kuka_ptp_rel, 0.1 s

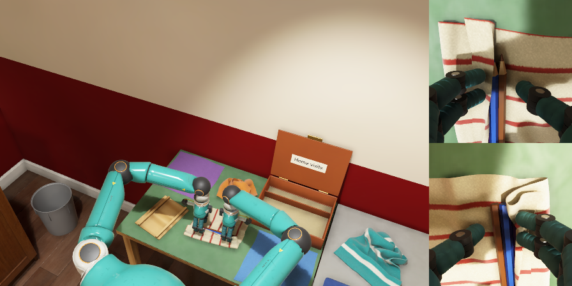R joints 128 54 -88 99 101 -81 -113, 523 -73 27, 0 0 -100, -100 -7 0, 31, tips 0 -25 145, 12 23 147, -12 24 147. L joints 131 50 -90 99 -78 79 79, 512 46 28, 0 0 -100, 100 7 0, 30, tips 0 24 145, 12 -23 146, -12 -23 147. Torso joints 296. Base. Camera -341 -406 1336, 68 32 -66, 43 -90 0

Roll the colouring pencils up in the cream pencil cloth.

R: PTP_REL {A1 -0.03, A2 -0.07, A3 0.01, A4 -0.17, A5 -0.01, A6 -0.01, A7 -0.11}
R: GRIP(30.9)
R: SET_middle({middle_x 0.0, middle_y 0.0, middle_z -1.0})
L: PTP_REL {A1 0.00, A2 -0.18, A3 0.02, A4 -0.24, A5 0.02, A6 0.03, A7 -0.06}
